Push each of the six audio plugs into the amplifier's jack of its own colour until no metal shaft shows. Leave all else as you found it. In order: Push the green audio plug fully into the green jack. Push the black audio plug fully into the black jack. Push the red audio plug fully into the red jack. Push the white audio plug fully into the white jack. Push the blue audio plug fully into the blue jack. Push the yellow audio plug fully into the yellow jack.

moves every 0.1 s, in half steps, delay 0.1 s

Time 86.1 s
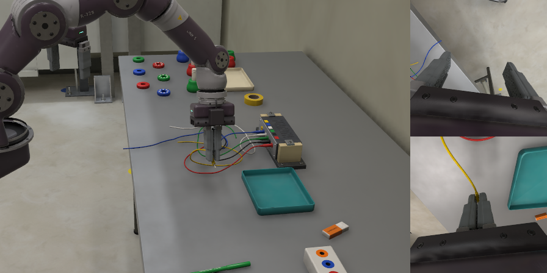C527 R512663539510597477590501543006e458564526 L416633589499600500413499550094e361542562

R531502583510430492500
R533502583506430489500
R533502583503430486500
R532502585500430484500
R532500585498432481500
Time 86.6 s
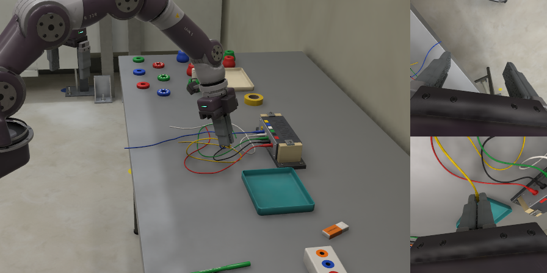C527 R520664560529595491551493586006e457568533 L416633589499600500413499550094e361542562

R534500587494434480500
R535500592493436478500
R536502596491440477500
R538504598491446477500
R539516593492458482500
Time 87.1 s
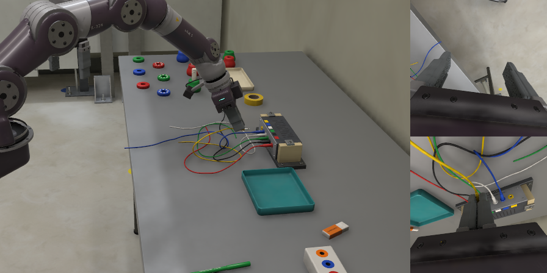C527 R531666587547588506491498600006e457579543 L416633589499600500413499550094e361542562

R538530580495472487500
R528538549498486491500
R516534520
R505518503
hold
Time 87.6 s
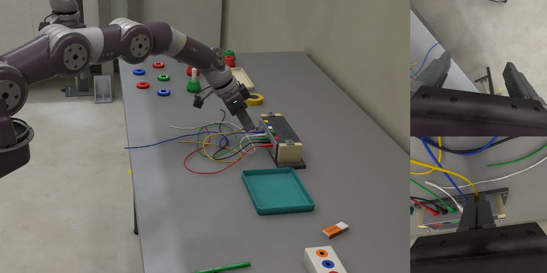C527 R537673596551586509482500598006e460597548 L416633589499600500413499550094e361542562

hold
hold
hold
R500498500
R504498501
R506498499
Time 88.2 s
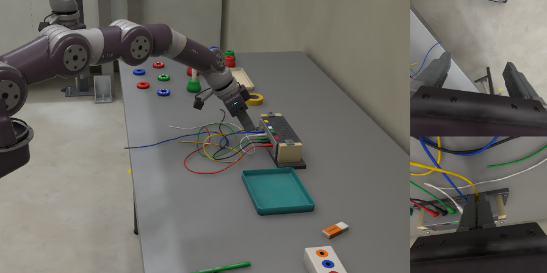C527 R537673597551586509482500598006e460598548 L416633589499600500413499550094e361542562

R506498499
R506494501
R502492500
R502490500
R504492501501500496500
